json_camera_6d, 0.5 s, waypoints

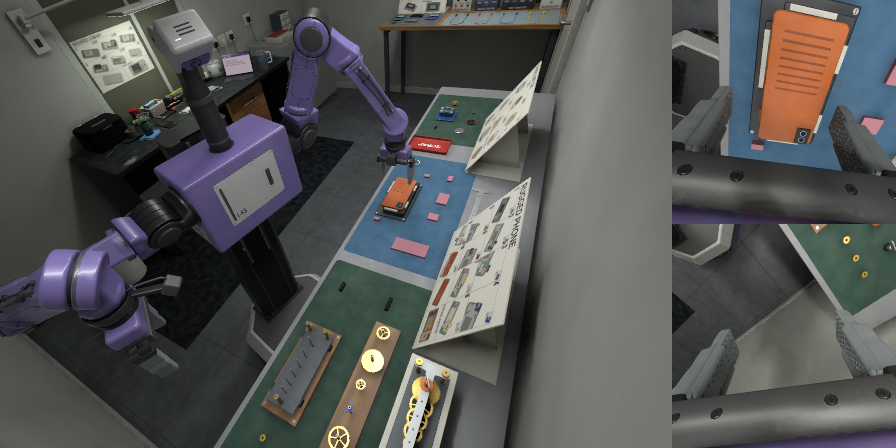R -317 219 568, 14 69 71, 55 54 -64, 94. L 210 -166 1102, 15 69 71, 87 25 -42, 94. Base. Camera 801, -14 -69 -71
{"right": {"position": [-0.317, 0.219, 0.568], "rotation": [0.824, -0.478, 0.304, 0.549, 0.540, -0.638], "gripper": 0.094}, "left": {"position": [0.210, -0.166, 1.102], "rotation": [0.465, -0.679, 0.568, 0.873, 0.245, -0.421], "gripper": 0.094}, "base": [0.000, 0.000, 0.000]}

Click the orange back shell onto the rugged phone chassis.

{"right": {"position": [-0.318, 0.218, 0.568], "rotation": [0.824, -0.479, 0.304, 0.549, 0.540, -0.638], "gripper": 0.094}, "left": {"position": [0.189, -0.194, 1.096], "rotation": [0.467, -0.680, 0.566, 0.873, 0.251, -0.419], "gripper": 0.094}, "base": [0.000, 0.000, 0.000]}
